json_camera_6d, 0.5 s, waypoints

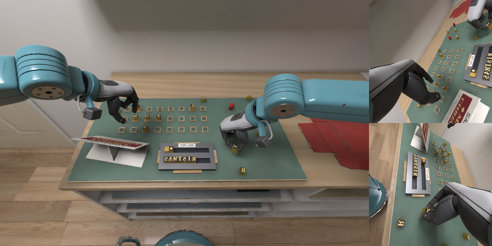R 156 71 497, 24 74 63, -73 -29 62, 6, tips 15 31 125, 16 58 126, 7 44 64. L -165 -26 471, 1 62 79, -51 68 -53, 19, tips 15 -23 125, 15 -70 126, 6 -44 74. Base. Head 0 52. Camera 520, 0 -62 -78
{"right": {"position": [0.156, 0.071, 0.497], "rotation": [-0.644, 0.604, -0.469, -0.726, -0.292, 0.622], "gripper": 0.006, "thumb": [0.015, 0.031, 0.125], "index": [0.016, 0.058, 0.126], "middle": [0.007, 0.044, 0.064]}, "left": {"position": [-0.165, -0.026, 0.471], "rotation": [0.858, 0.400, -0.322, -0.513, 0.676, -0.529], "gripper": 0.019, "thumb": [0.015, -0.023, 0.125], "index": [0.015, -0.070, 0.126], "middle": [0.006, -0.044, 0.074]}, "base": [0.000, 0.000, 0.000], "head": [-0.002, 0.900]}

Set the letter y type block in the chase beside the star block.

{"right": {"position": [0.010, 0.060, 0.507], "rotation": [-0.987, 0.128, -0.096, -0.157, -0.644, 0.749], "gripper": 0.000, "thumb": [0.016, 0.039, 0.123], "index": [0.017, 0.051, 0.124], "middle": [0.007, 0.044, 0.064]}, "left": {"position": [-0.166, -0.026, 0.471], "rotation": [0.854, 0.406, -0.325, -0.520, 0.672, -0.528], "gripper": 0.019, "thumb": [0.015, -0.023, 0.125], "index": [0.015, -0.070, 0.125], "middle": [0.006, -0.043, 0.073]}, "base": [0.000, 0.000, 0.000], "head": [-0.005, 0.900]}
